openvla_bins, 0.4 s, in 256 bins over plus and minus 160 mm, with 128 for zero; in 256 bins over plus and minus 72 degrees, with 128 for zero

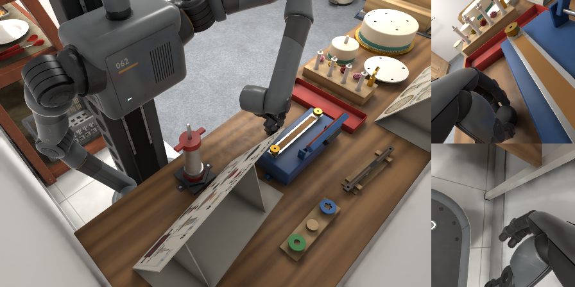R -344 363 1334, -27 29 92, 6 96 -28, 66, tips 16 5 124, 27 88 125, 6 88 125, -13 40 67. L 191 -53 1066, 3 64 77, -64 60 -48, 25, tips 16 -26 123, 25 -68 125, 6 -67 124, -13 -41 63. Base. Camera 1621, -2 -64 -77

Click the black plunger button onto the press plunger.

128 128 128 128 128 128 177 128 128 128 128 128 128 128 128 128 128 128 128 119 101 88 128 118 116 26 128 128 128 128 128 128 128 128 128 128 128 126 128 128 128
